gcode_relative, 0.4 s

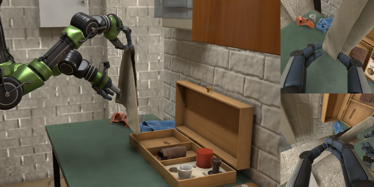R 581 -46 447, 70 37 -62, -54 -29 -79, 0, tips 0 -2 144, 12 2 146, -12 1 147. L 526 -18 243, 62 41 -67, 56 -83 0, 23, tips 0 19 146, 12 -21 146, -12 -20 147. Base. Camera 109 -1396 586, 35 91 -23, 93 -36 0

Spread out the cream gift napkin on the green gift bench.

T2 G91 G1 X2.5 Y-4.3 Z-1.0 A0.0 B0.0 C0.0 S6.3
T2 M100 (thumb) 0.0 -7.1 0.0
T2 M100 (index) 0.0 5.6 0.0
T2 M100 (middle) 0.0 6.8 0.1
